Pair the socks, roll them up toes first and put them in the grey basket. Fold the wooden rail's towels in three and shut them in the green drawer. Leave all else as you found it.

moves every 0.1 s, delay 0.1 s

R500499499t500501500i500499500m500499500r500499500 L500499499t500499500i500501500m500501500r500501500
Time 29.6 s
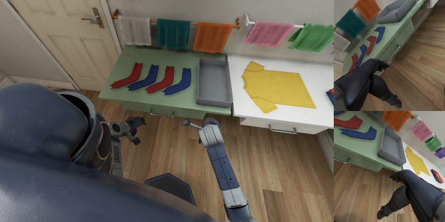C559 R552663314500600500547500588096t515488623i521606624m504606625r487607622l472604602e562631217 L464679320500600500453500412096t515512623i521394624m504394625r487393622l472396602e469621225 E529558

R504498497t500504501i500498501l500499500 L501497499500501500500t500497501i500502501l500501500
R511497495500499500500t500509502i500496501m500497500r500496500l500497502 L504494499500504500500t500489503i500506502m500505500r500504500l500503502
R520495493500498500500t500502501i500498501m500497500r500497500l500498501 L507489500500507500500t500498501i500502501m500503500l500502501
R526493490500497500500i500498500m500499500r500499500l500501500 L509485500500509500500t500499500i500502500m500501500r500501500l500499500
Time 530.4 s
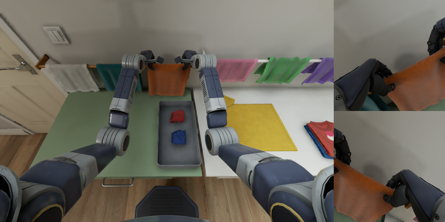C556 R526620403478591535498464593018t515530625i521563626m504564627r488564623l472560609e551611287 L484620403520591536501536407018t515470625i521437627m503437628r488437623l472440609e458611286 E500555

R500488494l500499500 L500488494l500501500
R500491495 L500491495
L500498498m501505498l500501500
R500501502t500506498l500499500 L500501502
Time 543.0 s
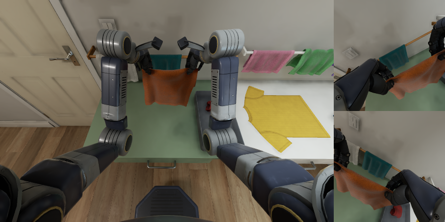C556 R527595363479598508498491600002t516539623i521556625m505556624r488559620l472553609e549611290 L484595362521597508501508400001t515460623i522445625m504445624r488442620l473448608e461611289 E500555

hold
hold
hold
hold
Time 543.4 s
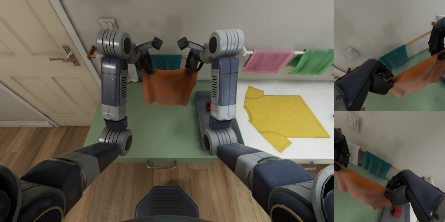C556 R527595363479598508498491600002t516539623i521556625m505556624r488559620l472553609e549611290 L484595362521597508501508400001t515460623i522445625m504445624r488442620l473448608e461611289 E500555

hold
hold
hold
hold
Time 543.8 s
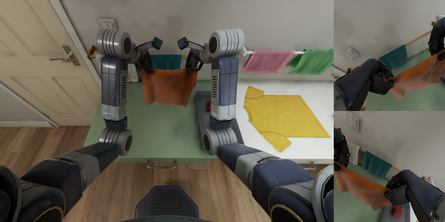C556 R527595363479598508498491600002t516539623i521556625m505556624r488559620l472553609e549611290 L484595362521597508501508400001t515460623i522445625m504445624r488442620l473448608e461611289 E500555

hold
hold
hold
hold
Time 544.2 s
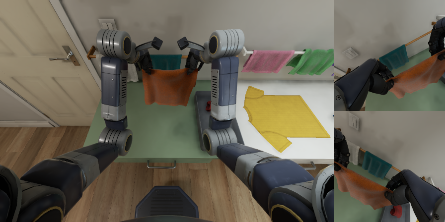C556 R527595363479598508498491600002t516539623i521556625m505556624r488559620l472553609e549611290 L484595362521597508501508400001t515460623i522445625m504445624r488442620l473448608e461611289 E500555

hold
hold
hold
hold
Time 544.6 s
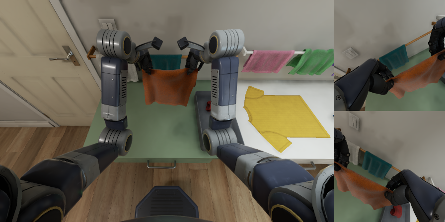C556 R527595363479598508498491600002t516539623i521556625m505556624r488559620l472553609e549611290 L484595362521597508501508400001t515461623i522445625m504445624r488442620l473448608e461611289 E500555

hold
hold
hold
hold
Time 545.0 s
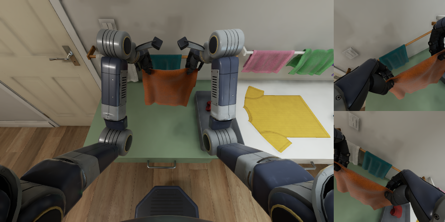C556 R527595363479598508498491600002t516539623i521556625m505556624r488559620l472553609e549611290 L484595362521597508501508400001t515460623i522445625m504445624r488442620l473448608e461611289 E500555

hold
R500503501 L500503501
R500507503 L500507504
R500511505 L500510506
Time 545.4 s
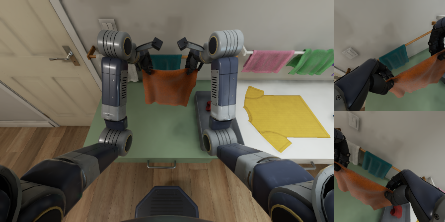C556 R527596364479598508498491600002t516539623i521556625m505556624r488559620l472553609e549611290 L484597363521598508501508400001t515461623i522445625m504445624r488442620l473448608e461611289 E500555

R500513507 L500512507
R500515506 L499515506
R500516504 L499517505
R500516503 L500516504
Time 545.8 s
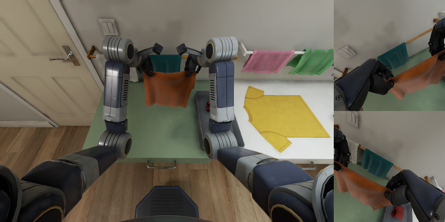C556 R526602367479598508498492600002t516539623i521556625m505556624r488559620l472553609e549613288 L484602366521598508501508400001t515460623i522445625m504445624r488442620l473448608e460613287 E500555

R500516502500501500500 L500516502
R500516501 L500516501
R500516500 L500516500
R500516499 L500516499
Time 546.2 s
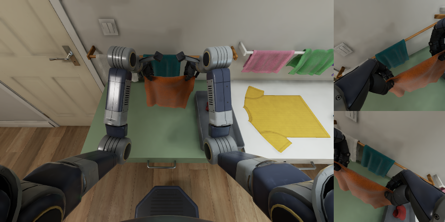C556 R526611368480598508499492600002t516539623i521556625m505556624r488559620l472553609e550617283 L484611368521597508501508400001t515461623i522445625m504445624r488442620l473448608e459617283 E500555

R500516498 L500516498
R500516496 L500516496500501500500
R500516493 L500516493
R500515490499500501500 L500515491499500500500
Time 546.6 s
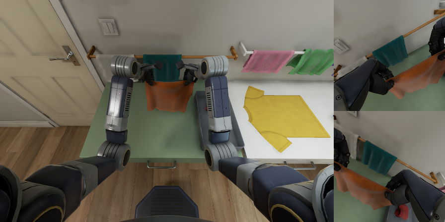C556 R527617367479598508499492600002t516539623i521556625m505556624r488559620l472553609e551619280 L484617367521598508500508400001t515461623i522445625m504445624r488442620l473448608e459619279 E500555

R499513489 L500513489
R500511488499500500500 L500510487499500500500
R500508486 L500508486
R500507485499500500500 L500507485499500500500
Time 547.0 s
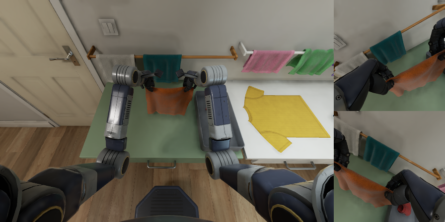C556 R527623362479598507499493600002t516539623i521556625m505556624r488559620l472553609e551624273 L484623362521598507500507400001t515461623i522445625m504445624r488442620l473448608e458623272 E500555

R500506483 L500506483
R500505482499500500500 L500505482499500500500
R499505481498500500500 L500505481
R499505481i499489496 L500505481499500500500
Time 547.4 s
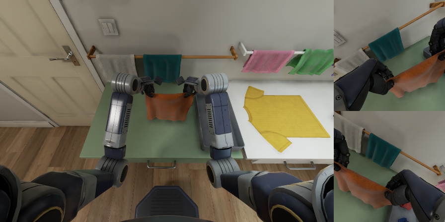C556 R526626354479598505499495600002t516539623i521556625m505556624r488559620l472553609e552627267 L484626354521598506501506400001t515461623i522445625m504445624r488442620l473448608e457626266 E500555

R500505481 L500505481498500500500
R500505481499500500500 L500506481
R500506482 L500506482
R500507483498500500500l500499500 L499507483499500500500
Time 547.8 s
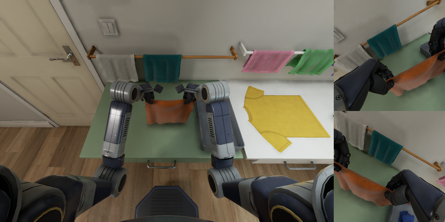C556 R526628347479598504499496600002t516539623i521556625m505556624r488559620l472553609e553629262 L485629347521598504501504400001t515461623i522445625m504445624r488442620l473448608e456628262 E500555

R500508483 L499507483498500500500
R500508483499500499500 L500508484
R500508484499500499500 L500508484499500500500
R500507485498500500500i500489496l500501500 L500508485498500500500
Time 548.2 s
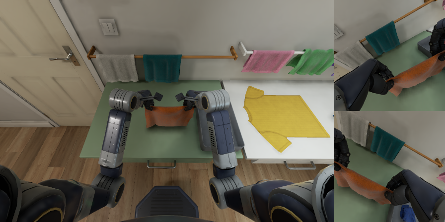C556 R527632340479598502500498600002t516539623i521556625m505556624r488559620l472552609e554630255 L484632340521598502501502400001t515461623i522445625m504445624r488442620l473448608e455630255 E500555

R500507486 L500507486
R500506489 L500506489
R500504492499500500500 L500504492
Rm500495499l500499500 L500502495
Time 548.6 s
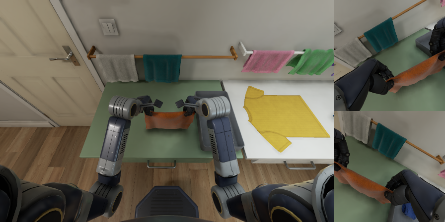C556 R527635335479598500500500600002t516539623i522556625m505556624r488559620l472553609e555632249 L484635335521598501501501400001t515461623i522445625m504445624r488442620l473448608e454632248 E500555

hold
R500500499t501520492
Ri498488496
hold
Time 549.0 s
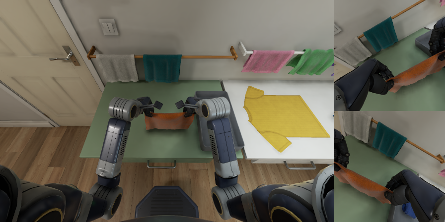C556 R527636335479598500500500600001t516539623i522556625m504555625r488559620l472552609e555632248 L484636335521598501501500400001t515461623i522445625m504445624r488442620l473448608e454632248 E500555

Rt502521492m500495498l500499500
Ri500488495
R500500499t502522491
Ri500487495m500494498l500499500
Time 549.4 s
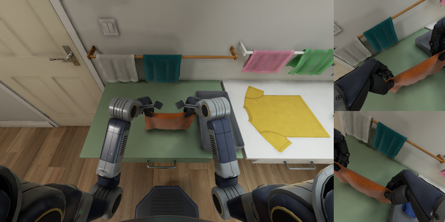C556 R527636335479598500500500600001t516539624i521556626m504556625r488559620l472552609e555632248 L484636335521598501501500400001t515461623i522445625m504445624r488442620l473448608e454632248 E500555

hold
hold
hold
hold
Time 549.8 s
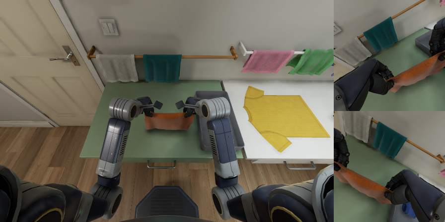C556 R527636335479598500500500600001t516539624i522555626m504555625r488559620l472551609e555632248 L484636335521598501501500400001t515461623i522445625m504445624r488442620l473448608e454632248 E500555

hold
hold
hold
R500501497 L500502497
